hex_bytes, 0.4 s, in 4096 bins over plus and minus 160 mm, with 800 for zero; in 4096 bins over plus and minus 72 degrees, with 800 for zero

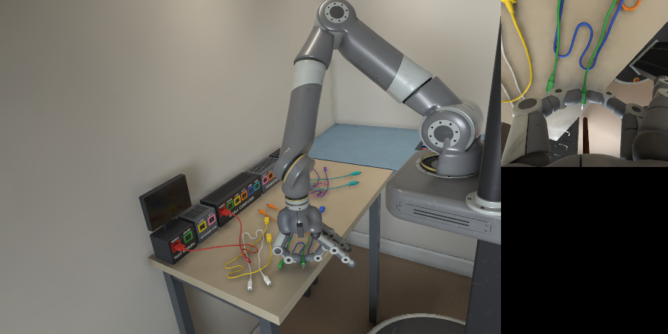R 63 636 798, 2 100 0, 100 -2 -7, 5, tips 0 -16 156, 30 120 161, 0 12 158, -30 121 161. Base. Camera 653, -5 40 92, 99 13 0

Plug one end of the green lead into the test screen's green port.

83973A4B08067F89B0FFF80081C7F780077F8518007D07F480078D85A800800800
